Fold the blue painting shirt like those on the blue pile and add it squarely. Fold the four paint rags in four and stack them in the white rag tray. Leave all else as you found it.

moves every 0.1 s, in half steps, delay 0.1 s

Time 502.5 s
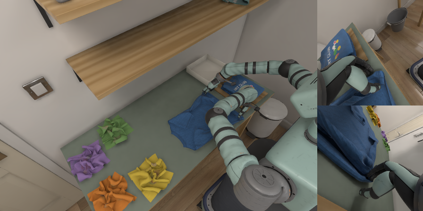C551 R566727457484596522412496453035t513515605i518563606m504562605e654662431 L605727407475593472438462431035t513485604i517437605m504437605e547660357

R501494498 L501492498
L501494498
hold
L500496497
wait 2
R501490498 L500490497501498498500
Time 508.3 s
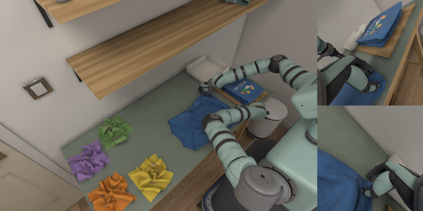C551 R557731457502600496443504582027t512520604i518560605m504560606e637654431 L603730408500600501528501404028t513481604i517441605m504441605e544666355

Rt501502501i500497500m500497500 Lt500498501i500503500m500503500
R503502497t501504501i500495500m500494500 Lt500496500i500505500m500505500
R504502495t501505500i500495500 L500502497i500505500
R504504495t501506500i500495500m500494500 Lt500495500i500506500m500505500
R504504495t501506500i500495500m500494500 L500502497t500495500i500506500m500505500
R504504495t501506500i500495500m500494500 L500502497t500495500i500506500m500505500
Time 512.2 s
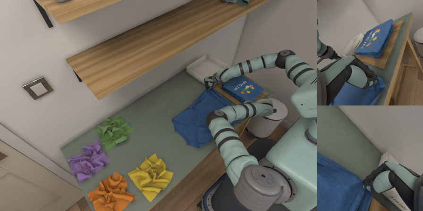C551 R565724463502600497444504583000t513530604i518540605m504539606e645649433 L611724410499600504517504402000t511470604i518463604m503461605e549664356

R510498506 L512498502502506501500
R506496505 L508498499
hold
Rt505535481 L500496497501500498500
Lt506466482
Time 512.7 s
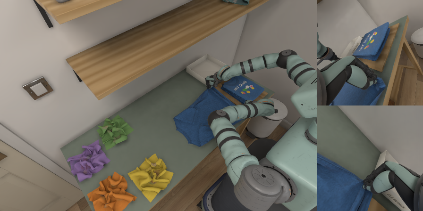C551 R567725465502600497444504583000t513530604i518540605m504539606e646649433 L613724411499600505514505401000t511470604i518463604m503461605e550664356

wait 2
Lm502513492
Lt506466481
hold
R500498497t505534482i497478487 L500498497t506467482i496520487
R502502494t503524489i498487493m500495496 L500502497t505476489i498511493m501505496
R504506493t501503498i500508501m500511499 L500506497t502497498i500491501m500489500
R504508493t500488501i500519501m500521500 L501508496t502512501i500478502m500482501
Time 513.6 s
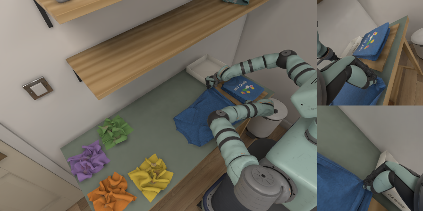C551 R567725464502600497444504583000t513530604i518541605m503539605e646649433 L613725411499600505514505401000t511469604i518462604m503460605e550664356

R502508494t500485501i499519501m501521501 L501506496t502516501i500480501m501478500
Rt500485501i500516499m501515500 L500502497t501516501i499482500
R501498496t500493500i500507499m501506500 Lt500507500i500492499m501493499
Rt500498500 Li500497500m500499500
hold
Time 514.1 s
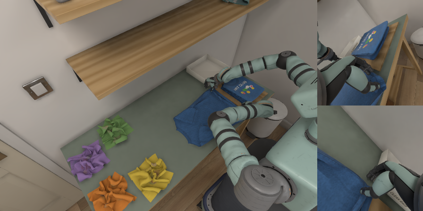C551 R568727464502600497444504583032t513517605i518562605m504562605e646650432 L613726411500600505514505401033t513484604i518438605m504437605e550665356

hold
R500494497
R501484498 L501486498
R503472500 L503472500
R504460501 L504458501e501476508
R509450502 L506450502e503458513
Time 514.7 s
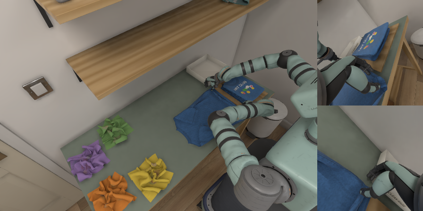C551 R568723464502600497444504583033t513517605i518562605m504562605e648647433 L614723411500600505514505401033t513484604i518438605m504438605e550662357

R507444504 L506446502e505446512
R507446504 L506446502e505456509
R506456500 L507456501e502480504
R503468500 L504468501e500498500
R500480500 L500480500e500502500
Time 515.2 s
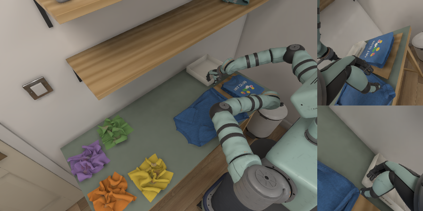C551 R570711465502600497444504583033t513517605i518562605m504562605e651640433 L616710413500600505514505401033t513484604i518438605m504438605e551653359

hold
hold
hold
L486494486e484486500
L469490474500498500500e469480500
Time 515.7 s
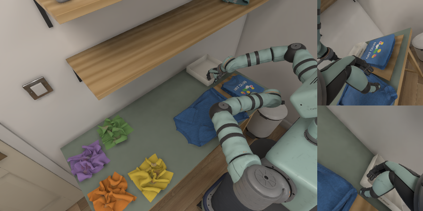C551 R570710466502600497444504583033t513517605i518562605m504562605e651640433 L615709412500600505514505401033t513484604i518438605m504438605e549652359

R500496497 L451486465500494500500
R500496497 L437486457497492500500
L425486453497492500500
R502496494 L419486453497492500500
R509496486502498501500 L418486455497490500500
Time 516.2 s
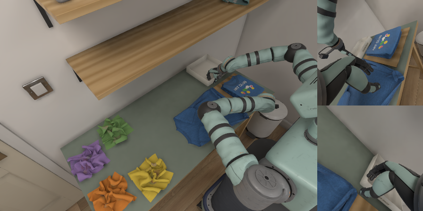C551 R570710465502600497444504583033t513517605i518562605m504562605e652640433 L599706402500600505520505402033t513484604i518438605m504438605e532648355

R516494474502496501500e517490499 L418488457497490500500
R525494461502494501500 L422490463497490500500
R534494450502492501500 L422492466497490500500
R538494443502490501500 L422494471496490502500
R536494439500490500500 L426496477496490502500
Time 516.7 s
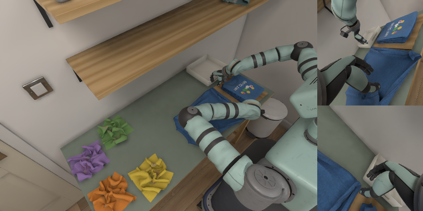C551 R577709457501600499440502580033t513517605i518562605m504562605e662637432 L577704392500600503529503404033t513484604i518438605m504438605e513644345

R533494439500490500500 L429496482497490500500
R530496442502490501500 L433496486497492500500
R526498444500490500500 L438496490497492500500
R523498444500490500500 L440498494497490500500
R515496445500492500500 L443498499498490499500
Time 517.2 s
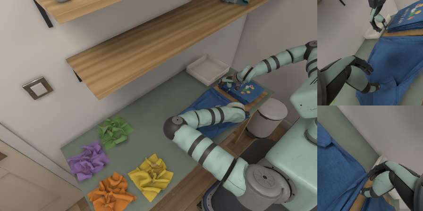C551 R585709441500600500432500573033t513517605i518562605m504562605e671636429 L559703388500600500537500407033t513484604i518438605m504438605e500643333

R506498440500494500500 L445500503500490500500
R497500435500496500500e483504504 L443506509499488502500
R488500430498494499500e470504508 L439510517497488500500
R479500428498494499500 L437516523498488499500
R475500427500496500500 L434520528498488499500
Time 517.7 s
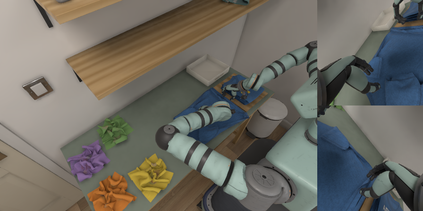C551 R586709424500600500428500569033t513517605i518562605m504562605e667638431 L543706391501600498546498411033t513484604i518438605m504438605e495644325

R471500426500494500500 L434524536500488500500
R468502426 L435528540500488500500
R465502429500494500500 L433530546500488500500e505518504
R463502432500494500500 L435532550500490500500
R463502438500496500500 L442530551500490500500
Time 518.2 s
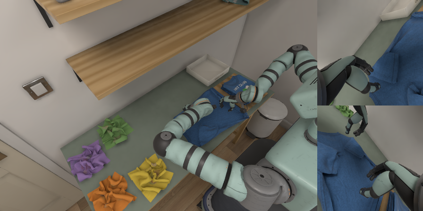C551 R577710404500600500425500566033t513517605i518562605m504562605e649644433 L524714402502600497556496417033t513484604i518438605m504438605e494649325

R464504441500496500500e424516497 L450528547500490500500
R464506444e424516491 L462522539500492500500
R463506445500500503500e428520486 L476516529
R461508447e429524482 L488506514502498501500
R461512447502500501500e430524478
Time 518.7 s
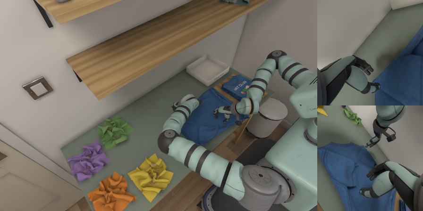C551 R567712389499600501423499564033t513517605i518562605m504562605e627649429 L512721412503600496561495421033t513484604i518438605m504438605e498654329

R461512447503498503500e431524473
R458512447
R454516449500500503500
R455516451502500504500
R459516455
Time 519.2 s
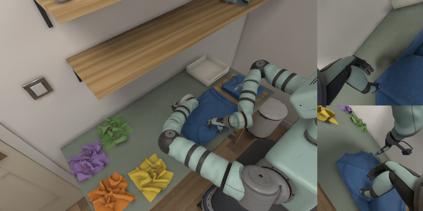C551 R555717374497600502423497564033t513517605i518562605m504562605e609656420 L512721412503600496562495422033t513484604i518438605m504438605e498654329

R462514461 L503496500
R469510471500500503500
R478506479
R491502489
hold
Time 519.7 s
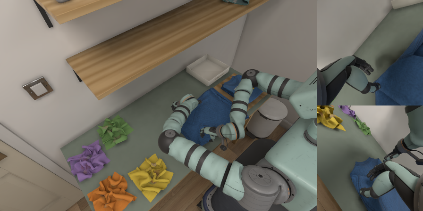C551 R546721366496600503423495564033t513517605i518562605m504562605e601660413 L512721412503600496562495422033t513484604i518438605m504438605e498654329

hold
hold
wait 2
R503498500 L503498500
hold
hold
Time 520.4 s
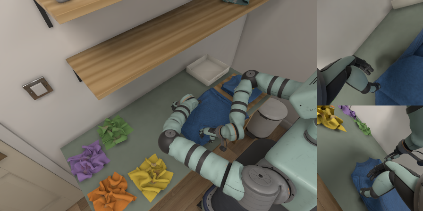C551 R546721366496600503423495564033t513517605i518562605m504562605e601660413 L512721413503600496562495421033t513484604i518438605m504438605e498654329

hold
R503506500502500501500 L501506498
R501518498 L501516498
R500530497502500501500 L503528500498500499500
R500538500503500503500e501522493 L503536500
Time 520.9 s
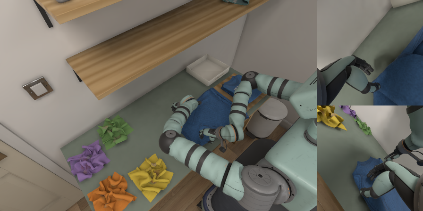C551 R546725366495600504423494564033t513517605i518562605m504562605e602663412 L512725413503600495562494421033t513484604i518438605m504438605e499657330

R500532500 L501532498
R501522498 L501522498
R501510498 L501510498
hold
Lt500499500
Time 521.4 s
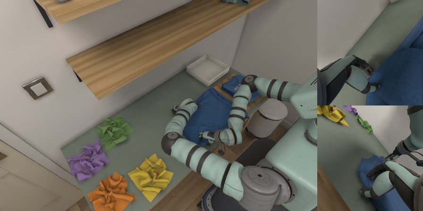C551 R546730366494600505423492564032t513518604i518562605m504562605e602666411 L512730413503600496562495422032t512483604i518438605m504438605e500660330

Rm499499500
hold
Rt500503500i500498500m500497500 Lt500497500i500502500m500503500
R500504500t500505500i500496500m500495500 L503502497t500496500i500504500m500505500
R499504502m500495500 Lm500505500
R499504504i500496500m500495500 L502502494t500496500i500505500m500505500
R498504506t501506500i500496500m500495500 Lt501496500i500505500m500505500
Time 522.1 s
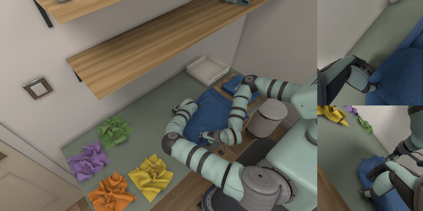C551 R545730366494600505423493564029t512517605i518559605m503559605e602666411 L513730413503600496562495422027t512481604i518441605m504443605e500660330

Rt501507500i500496501m500495500 L501502496t500496500i500505500m500505500
R497504503t501507499i500496500m500495500 L503502497t500496500i500505500m500505500
R497504503t500508499i500495500m500494500 L504502495t500496500i500505500m500505500
R497504503i500493500m500494500 L502502494500500500500t500496500i500505500m500505500
R499504502t500505500m500497500 Lt501496500i500505500m500505500
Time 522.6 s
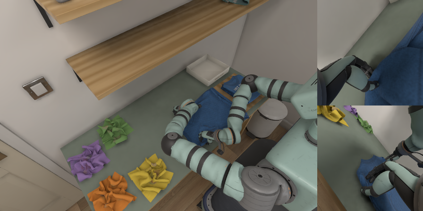C551 R544730367494600505423492564016t513524604i518553605m503553605e602666411 L513730412503600495562494421015t512477604i518448605m504450605e500660329

R500502503t500504500i500494500m500501500 L502500494t500496500i500505500m500505500
Rt500504500i500493499 Lt500495500i500505500m500506500
R500504500t500505500i500492499 L504502495t500495500i500506500m500506500
R500504500t500505500i500497499 Lt500495500i500506499m500507499
R503502500t500506500 L501500498t500494500i500507498m500506499
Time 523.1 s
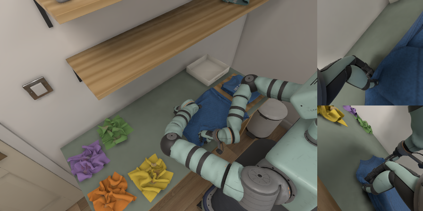C551 R543730368494600505423492564008t513528605i518547606m503552605e602666411 L514730411504600495562494421005t512473605i518455606m503457606e500660329

R503492500t500507499 L501492498t500496500m500503499
R504480498t500507499 L501480498t502484495i499510496m501507496
R504464498t500507499 L502462501t503471487i497518491m501512493
R506452500 L503450503t505463479i497524487m502515491
R507456498t500506500e499470507 L504456501m501515491
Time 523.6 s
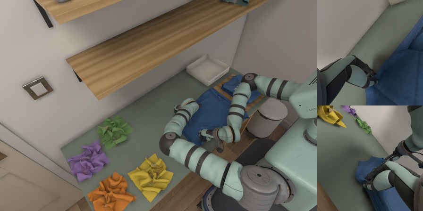C551 R544725368494600505423492564003t513534605i518548606m503553605e602662413 L514725411504600495562494421000t513471605i518459605m504459606e498656329

R504468498t500506499e498476506 L503468500i496523486
R501484498t501515494i499488496m500495499 L503482500t505464480i497524486
R501494498t503529486i498478491m501489496
Rt505537478i497472486m501486494
Li496525485
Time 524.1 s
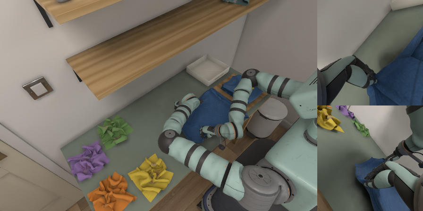C551 R544720368494600505423492564000t512537605i518547606m504549605e601659413 L514720412504600495562494422000t513469604i518459605m503461606e498654329

hold
hold
hold
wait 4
R506484500 L503484500502502501500e500488503
R510470501498500499500 L506470502503504503500
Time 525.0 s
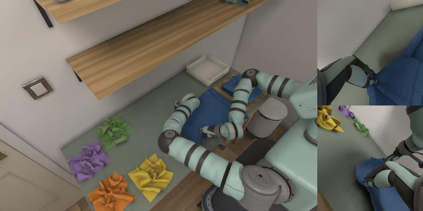C551 R545719368494600505423492564000t512538605i518547606m504549605e601658414 L514719412503600496561495421000t513469604i518459605m503461606e498653329

R516458503495500496500 L510458503505506504500
R522446505497500495500 L513446503505508504500
R525436505495500493500 L516436506505510507500
R526430506495500493500 L519434508506510508500
R529430509 L522432508508510506500
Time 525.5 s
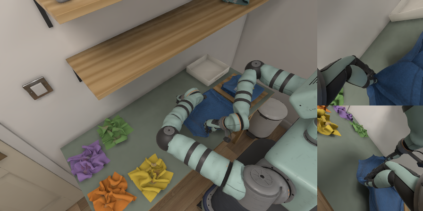C551 R550704370499600501423499564000t512538605i518547606m504549605e605646418 L517704414498600501555502416000t513469604i518459605m503461606e497645329

R531432513498500499500 L522430508506512505500
R532432514 L524432509505512507500
R532432514 L526432509505512507500
R534432515 L529432509506514508500e509464508
R537432515 L529432509508512506500
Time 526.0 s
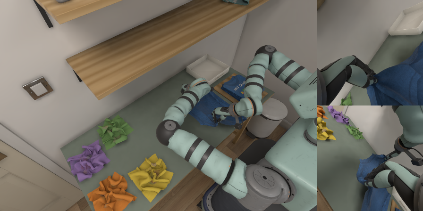C551 R559685374499600500423499564000t512538605i518547606m504549605e614630423 L524686417492599507544510411000t513469604i518459605m503461606e498636330

R537434515 L531434510506512505500
R537438518500500497500 L532436511505512507500
R537438521e558466509 L532436511505512507500
R539438519e560470509 L534436513508512506500e509486508
R539438519e565470507 L534438513508512506500e515474510
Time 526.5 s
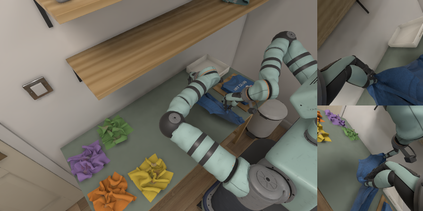C551 R569668380500600500423500564000t512538605i518547606m504549605e630617426 L532669421487598514533518407000t513469604i518459605m503461606e501628332

R540440521e567472501 L534440513509512505500
R541442519e570476501 L535440514510510503500
R543444520e572482498 L538442514510510503500
R543444523e574488496 L537444515510510503500
R543444523 L538444517510510503500
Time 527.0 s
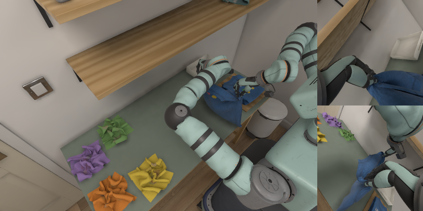C551 R580653387500600500423500564000t512538605i518547606m504549605e650611426 L542653426485596524523527406000t513469604i518459605m503461606e506620335

R543444523 L540444518510510503500
R546444523 L541446516510510503500
R548446524 L543446518510510503500
R548448524 L544446519510510503500
R549448526 L546446520510510503500
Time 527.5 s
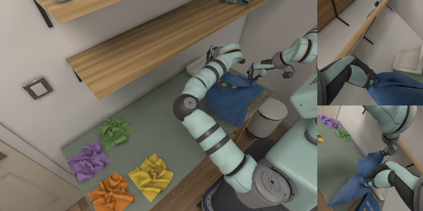C551 R593638394500600500423500564000t512538605i518547606m504549605e672609422 L553638432484593533513536407000t513469604i518459605m503461605e514615340

R548450527 L543450520509510502500
R545454524 L541454519509510502500
R540460521 L537460515509508502500
R531468516 L529468512509506502500
R522476511 L519478508506504502500
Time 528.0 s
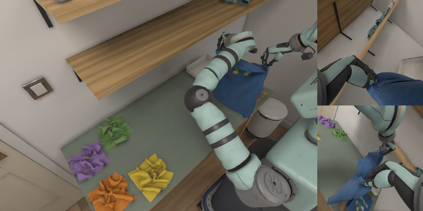C551 R605627402500600499423500564000t512538605i518547606m504549605e687610415 L564627439485590541505542410000t513469604i518459605m503461605e523612344

R512486505 L509486502
L503494497503502500500
hold
hold
L500496497
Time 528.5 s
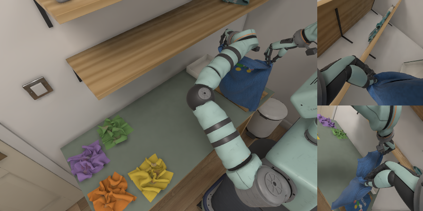C551 R606626403500600500423500564000t512538605i518547606m504549605e688610414 L565626439485589543503544410000t513469604i518459605m503461605e524612345

hold
R500496494
R498496493
hold
hold
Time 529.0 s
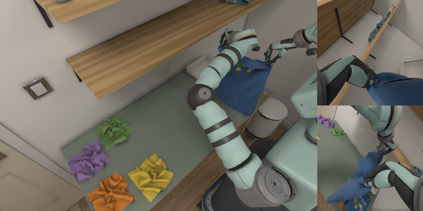C551 R606626402500600500423500564000t512539605i519547606m504549605e688610414 L565626440485589543503544410000t513469604i518459605m503461605e524611345

R498498496
hold
hold
hold
hold
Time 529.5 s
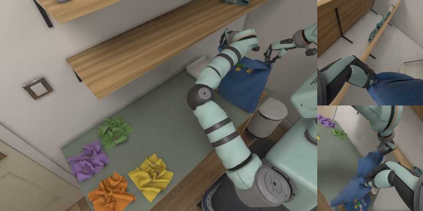C551 R606626402500600500423500564000t511539605i519547606m504549605e688610414 L565626440485589543503544410000t513469604i518459605m503461605e524611345

hold
hold
hold
hold
hold
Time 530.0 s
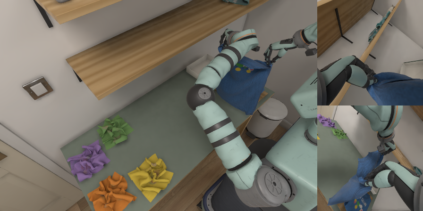C551 R606626402500600500423500564000t511539605i519547606m504549605e688610414 L565626440485589543503544410000t513469604i518459605m503461605e524612345

hold
hold
hold
hold
hold
